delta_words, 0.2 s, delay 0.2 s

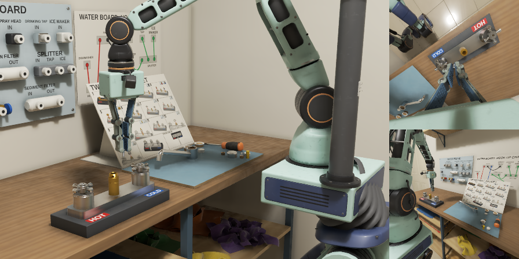R -177 300 1201, 0 100 1, -78 1 -62, 7. Base. Camera 467, 0 21 98, 100 -1 0

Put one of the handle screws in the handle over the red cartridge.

R left 48 up 13 near 85 ccw 26 close 7 B500500500
